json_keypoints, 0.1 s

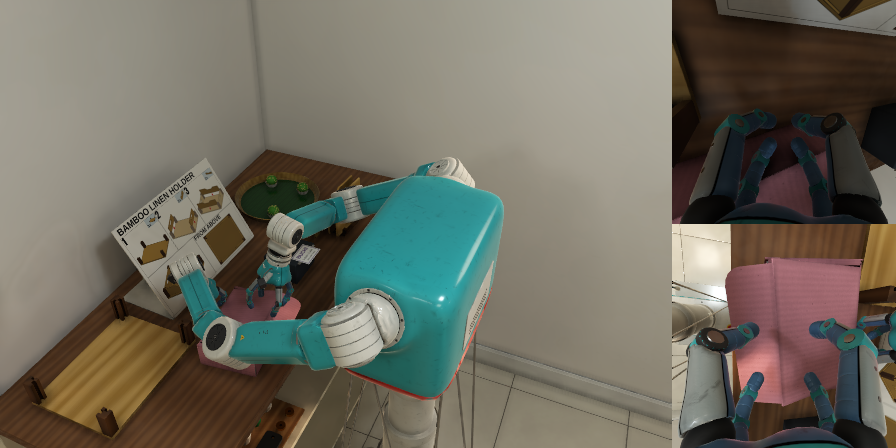R 389 44 150, 16 27 -95, 80 -60 -4, 70, tips 0 -41 123, 42 0 123, 0 42 123, -42 0 124. L 573 47 65, 8 -37 -93, 71 -63 31, 27, tips 0 20 123, 20 0 123, 0 -20 124, -20 0 123. Base. Camera -299 986 1261, 37 -71 -60, -89 -45 -2
{"right": {"points": [370.1, 11.2, 264.3, 353.2, 70.9, 152.2, 424.7, 17.0, 148.5], "thumb": [0.0, -41.4, 123.1], "index": [42.0, 0.0, 123.5], "middle": [0.0, 41.6, 123.2], "ring": [-41.8, 0.0, 123.7]}, "left": {"points": [563.7, 91.6, 175.8, 589.8, 32.7, 71.9, 556.5, 62.3, 57.3], "thumb": [0.0, 19.9, 123.1], "index": [19.8, 0.0, 123.1], "middle": [0.0, -20.4, 123.6], "ring": [-19.8, 0.0, 123.3]}, "base": [0.0, 0.0, 0.000]}

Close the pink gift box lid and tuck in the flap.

{"right": {"points": [355.1, 14.9, 267.6, 328.7, 71.7, 156.0, 398.7, 17.2, 147.3], "thumb": [0.0, -41.2, 123.1], "index": [41.9, 0.0, 123.5], "middle": [0.0, 41.3, 123.2], "ring": [-42.0, 0.0, 123.7]}, "left": {"points": [563.6, 91.5, 175.9, 589.7, 32.7, 72.0, 556.6, 62.1, 57.5], "thumb": [0.0, 20.0, 123.1], "index": [19.2, 0.0, 123.1], "middle": [0.0, -20.0, 123.5], "ring": [-19.4, 0.0, 123.6]}}
